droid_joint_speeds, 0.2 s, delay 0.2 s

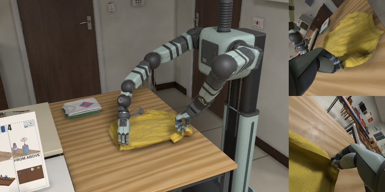R joints 74 1 77 38 34 -15 -111, 601 37 42, 1 1 -100, 43 90 1, 0, tips 12 33 105, 18 42 105, 3 41 105, -10 38 102. L joints 106 34 23 135 -7 36 -86, 328 100 82, 0 1 -100, -59 80 0, 0, tips 13 -31 106, 18 -43 106, 5 -42 106, -11 -39 103. Torso joints 790. Base. Camera 978 1209 832, -34 -85 -41, -92 39 -3

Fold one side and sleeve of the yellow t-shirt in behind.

[0.05, 0.17, 0.02, 0.22, 0.02, 0.04, 0.02, 1.00, 0.000, 0.000, 0.000, 0.000, 0.000, 0.000, 0.000, 0.000, 0.000, 0.000, 0.000, 0.000, 0.21, -0.33, 0.19, 0.14, 0.28, 0.13, 0.60, 1.00, 0.000, 0.000, 0.000, 0.000, 0.000, 0.000, 0.000, 0.000, 0.000, 0.000, 0.000, 0.000, 0.000, 0.000, 0.000, 0.00]
